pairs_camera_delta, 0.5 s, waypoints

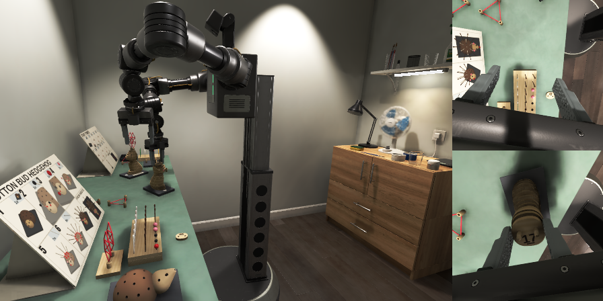R -353 59 1198, -2 98 21, 62 -16 77, 44. L -322 -37 867, -4 90 44, 99 -1 10, 78. Base. Camera 480, 2 -98 -22

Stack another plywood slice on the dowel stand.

R: position x=+0 y=+3 z=+0 rotation rx=+0.0 ry=+0.0 rz=+0.1 grip=+15 | base forward=+0 left=+0 turn_left=+0.0
